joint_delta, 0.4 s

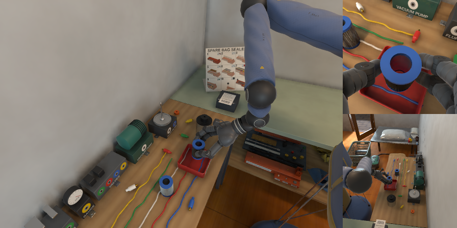R joints 104 17 -118 139 -61 -55 -93, 606 69 118, 64 35 -68, 47 -88 -1, 47, tips 0 -35 176, 15 34 177, -15 35 178. Torso joints 679. Camera 399 528 725, 46 -61 -64, -82 -57 -5

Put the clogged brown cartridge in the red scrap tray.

R469494487470524485459486t500511497i500491498m500490498
